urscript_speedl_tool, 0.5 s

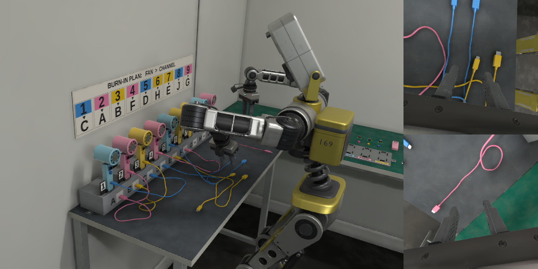R 267 645 1837, 0 100 -1, -46 1 89, 42. L 153 731 1465, 27 89 36, 80 0 -60, 42. Base. Camera 808, 2 39 92, 100 -6 0

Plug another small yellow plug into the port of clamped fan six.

speedl(in_tool([0.000, 0.000, 0.000, 0.00, 0.00, 0.00]), a=5) # right
rq_move(157) # right
speedl(in_tool([0.008, 0.022, 0.034, -0.08, -0.01, 0.18]), a=5) # left
rq_move(157) # left
set_base([0.000, 0.000, 0.000])
